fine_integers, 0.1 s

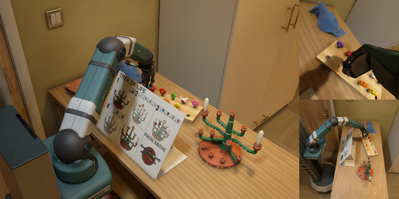R 637 335 104, -21 -1 -98, 91 36 -20, 16, tips 15 30 124, 22 61 126, 4 61 125. Base. Camera -211 -673 1015, 52 60 -60, 76 -65 1
63718,33527,10419,-16816,-24413,1974,1568,1521,3017,12375,2152,6055,12559,362,6115,12503,0,0,0

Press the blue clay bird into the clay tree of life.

63458,29173,13111,-17343,-24045,2037,120,1636,4272,12031,2035,5342,12279,389,5741,12370,1,0,1
